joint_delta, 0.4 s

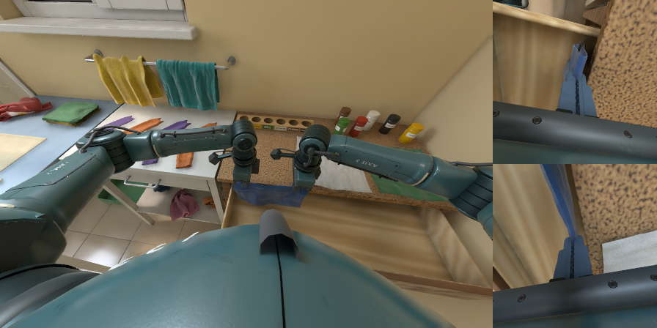R joints 68 34 -84 105 -109 89 -19, 418 -110 802, 0 0 -100, 100 0 0, 2. L joints 67 26 -83 101 69 -90 -16, 415 59 801, 0 -1 -100, 100 -1 0, 2. Torso joints 347. Base. Camera 106 11 1271, 64 9 -76, 14 -99 0

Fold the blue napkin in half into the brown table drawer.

R498500498499497497500498 L498500499500497502500498 B500500500
